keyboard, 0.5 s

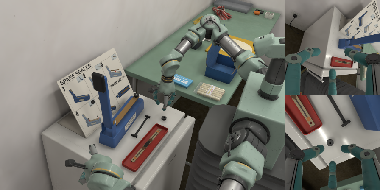R 161 870 1105, 0 100 0, 0 0 100, 44, tips 0 -30 147, 26 15 146, -26 15 147. L -113 746 607, -24 65 72, -26 -76 59, 63, tips 0 40 146, 34 -20 147, -34 -20 147. Base. Camera 968, 4 59 80, 100 -6 0

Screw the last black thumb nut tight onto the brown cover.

R> d2 f22 s2 q1
